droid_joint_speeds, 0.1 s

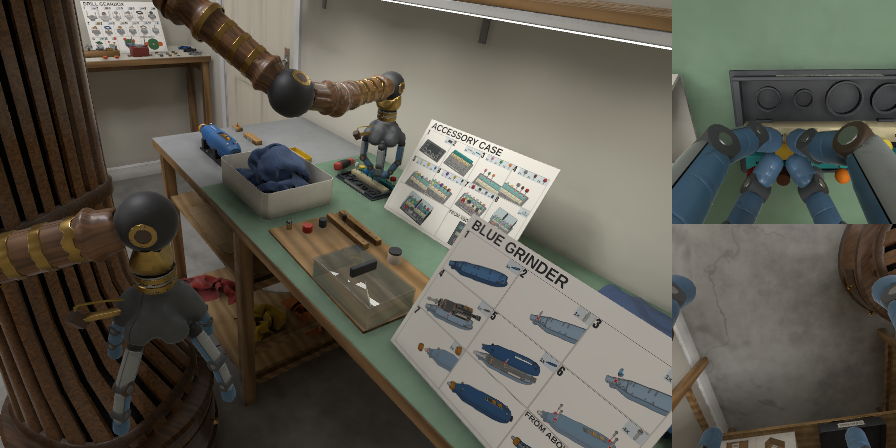R joints 86 37 -104 118 37 -104 -58, 503 -303 57, 0 0 -100, 0 100 0, 195, tips 0 -110 179, 109 0 179, 0 109 179, -109 0 179. L joints -4 56 84 79 -55 -88 -65, 606 643 64, 0 0 -100, -99 -15 0, 13, tips 0 17 178, 17 1 179, 0 -15 179, -16 0 179. Torso joints 456. Base. Camera 903 -734 663, -26 83 -50, 94 34 7

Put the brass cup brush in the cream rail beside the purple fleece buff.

[0.00, 0.00, 0.00, 0.00, 0.00, 0.00, 0.00, 0.00, 0.000, 0.000, 0.000, 0.000, 0.000, 0.000, 0.000, 0.000, 0.000, 0.000, 0.000, 0.000, 0.01, 0.00, 0.00, -0.01, 0.00, 0.01, 0.00, 1.00, 0.000, 0.000, 0.000, 0.000, 0.000, 0.000, 0.000, 0.000, 0.000, 0.000, 0.000, 0.000, 0.000, 0.000, 0.000, 0.00]
